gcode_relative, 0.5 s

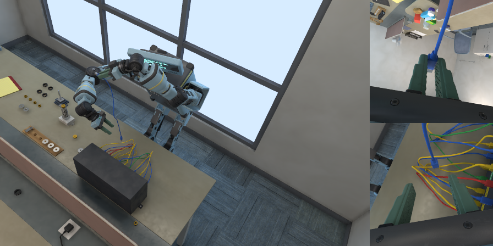R 563 -41 248, -35 59 -73, 87 50 -1, 50. L 574 -53 665, 43 -75 -50, 87 50 0, 13. Base. Camera 1345 841 1568, -62 -30 -72, -55 83 12

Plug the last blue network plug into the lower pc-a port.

T2 G91 G1 X0.0 Y0.0 Z0.0 A0.0 B0.0 C0.0 S0.0
M100 (base) 0.8 76.0 0.0
